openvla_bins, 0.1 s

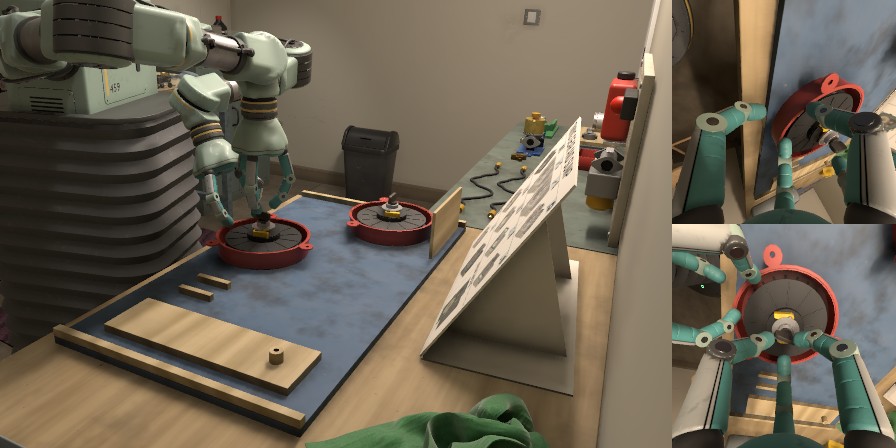R -130 -39 1026, -3 93 37, 74 26 -61, 26, tips 0 -21 146, 18 10 146, -18 11 146. L -189 -12 1112, 33 94 0, 93 -32 17, 51, tips 0 37 146, 27 -16 145, -29 -15 146. Base. Camera 452, 3 -93 -37

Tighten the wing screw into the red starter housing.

128 131 129 128 117 123 47 128 128 128 128 128 128 128 128 128 128 128 128 128 128 128 64 128 128 128 128 128 128 128 128 128 128 128 128
